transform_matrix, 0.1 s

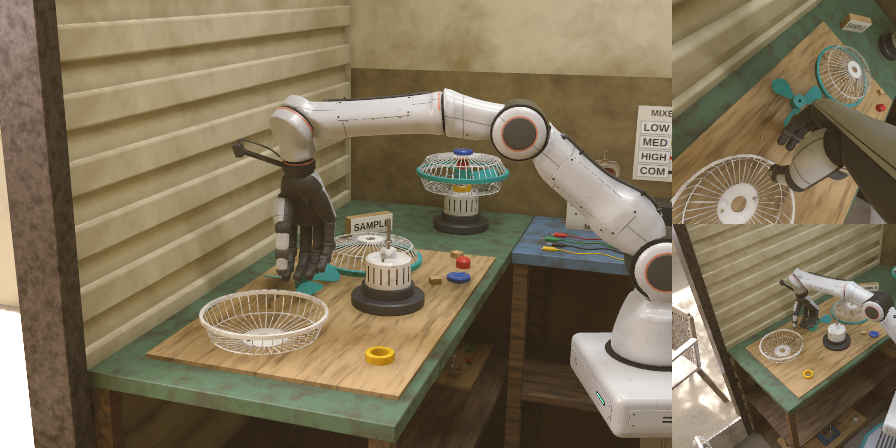R 750 -129 950, 12 47 -87, -22 -85 -48, 40, tips 22 36 177, 30 97 178, 6 97 178, -18 98 173, -39 101 155. Camera 665 1515 1490, -1 -96 -26, -100 1 0
matrix: 0.968 -0.220 0.125 0.750 -0.252 -0.847 0.468 -0.129 0.003 -0.485 -0.875 0.950; gripper: 0.040; thumb: 0.022 0.036 0.177; index: 0.030 0.097 0.178; middle: 0.006 0.097 0.178; ring: -0.018 0.098 0.173; little: -0.039 0.101 0.155

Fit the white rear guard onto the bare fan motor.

matrix: 0.968 -0.219 0.124 0.750 -0.252 -0.847 0.468 -0.127 0.003 -0.485 -0.875 0.946; gripper: 0.041; index: 0.030 0.098 0.178; middle: 0.006 0.098 0.178
